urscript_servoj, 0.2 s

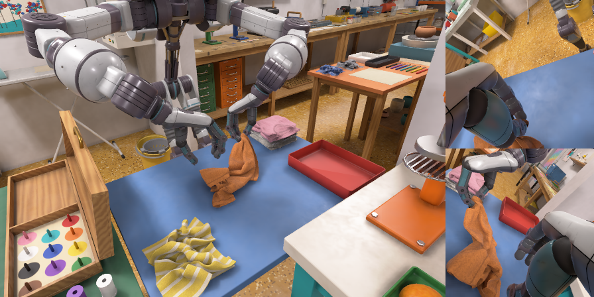R joints 111 54 -103 74 139 -52 -80, 820 -314 171, 14 14 -98, 22 96 17, 44, tips 21 26 153, 30 90 155, 6 91 155. L joints 98 21 -89 80 111 -73 -102, 694 -84 97, 20 -16 -97, 85 52 9, 0, tips 20 -52 151, 27 -68 153, 6 -66 153. Torso joints 485. Base. Camera 1412 -621 585, -73 46 -51, 55 83 -5
servoj([1.9324, 0.9382, -1.7918, 1.2940, 2.4228, -0.9071, -1.3895]) # right
rq_move(162) # right
set_thumb([0.021, 0.026, 0.153]) # right
set_index([0.030, 0.090, 0.155]) # right
set_middle([0.006, 0.091, 0.155]) # right
servoj([1.7189, 0.3733, -1.5520, 1.3958, 1.9453, -1.2793, -1.7749]) # left
rq_move(255) # left
set_thumb([0.020, -0.052, 0.151]) # left
set_index([0.027, -0.068, 0.153]) # left
set_middle([0.006, -0.066, 0.153]) # left
set_torso([0.485])
set_base([0.000, 0.000, 0.0000])

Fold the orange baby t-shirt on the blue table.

servoj([1.9295, 0.9330, -1.7891, 1.2870, 2.4246, -0.9134, -1.3953]) # right
servoj([1.7156, 0.3766, -1.5493, 1.4001, 1.9472, -1.2767, -1.7754]) # left
set_thumb([0.026, -0.079, 0.138]) # left
set_index([0.029, -0.049, 0.144]) # left
set_middle([0.006, -0.057, 0.148]) # left
